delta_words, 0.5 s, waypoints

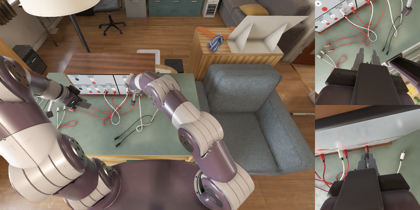R -113 700 559, 0 91 42, 100 0 0, 11. L -337 548 375, 25 92 29, 76 0 -65, 24. Base. Head 0 55. Camera 784, 0 83 56, 100 0 0

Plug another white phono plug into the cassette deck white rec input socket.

R right 1 down 1 away 7 close 11 L right 0
